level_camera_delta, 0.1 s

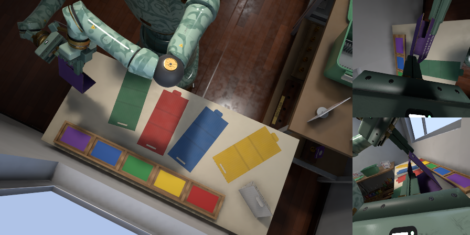R -387 878 419, 78 1 -62, -62 9 -78, 1. L -333 823 361, -30 88 -37, 55 48 69, 1. Base. Camera 1062, 0 97 23, 100 0 0

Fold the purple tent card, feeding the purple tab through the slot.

R497496499506500495499 L502500499500500499499 B500500500
